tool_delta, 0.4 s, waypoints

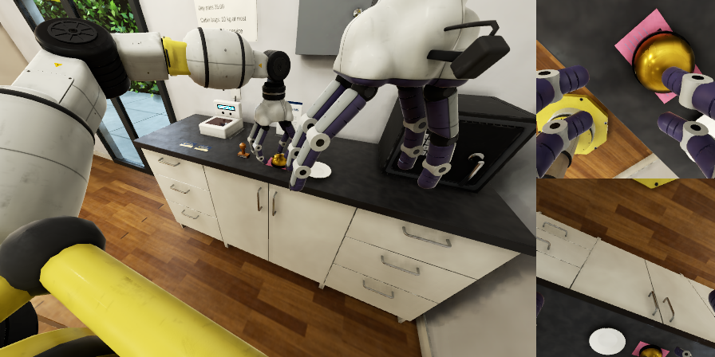R 165 191 274, 0 100 0, -100 0 -3, 202, tips 29 -117 235, 29 116 235, -29 116 235, -29 -116 235. L 22 403 700, 1 100 1, 90 -1 43, 80, tips 30 52 234, 29 -53 234, -29 -53 235, -29 53 234. Camera 1409, 0 61 79, 100 0 0

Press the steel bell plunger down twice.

R500500500 L501499490501499500501t500501501i500500500m500499500r500500500
